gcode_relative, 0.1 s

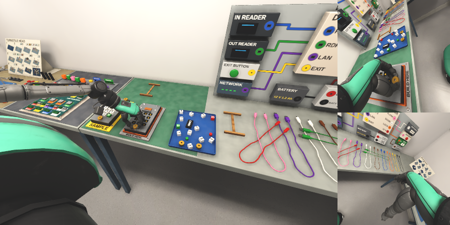R 289 -397 363, -1 1 -100, 94 -34 -1, 96, tips 15 -12 123, 21 106 124, 4 106 125, -13 107 122, -28 104 102. L 389 438 48, -1 -1 -100, -67 74 -1, 13, tips 17 -34 123, 24 -62 125, 6 -61 124, -10 -43 56, -22 -42 51. Base. Camera 96 47 506, 64 43 -64, 54 -84 -3

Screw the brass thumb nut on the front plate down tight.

T2 G91 G1 X0.4 Y0.2 Z-0.5 A0.0 B-0.1 C-5.3 S0.0
